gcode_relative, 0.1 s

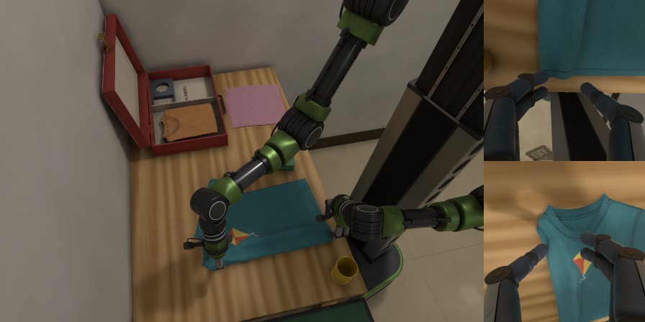R 625 -70 77, -5 -19 -98, -27 -94 19, 42, tips 0 -30 146, 12 29 147, -12 29 147. L 263 31 77, -5 -16 -99, -27 -95 16, 43, tips 0 30 146, 12 -29 147, -12 -29 147. Base. Camera 756 299 1050, -30 -51 -80, -87 50 1

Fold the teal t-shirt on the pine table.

T1 G91 G1 X-4.3 Y-15.1 Z4.0 A1.2 B-0.3 C0.0 S43.8
T2 G91 G1 X-4.0 Y-14.1 Z4.1 A1.2 B-0.4 C0.0 S43.5
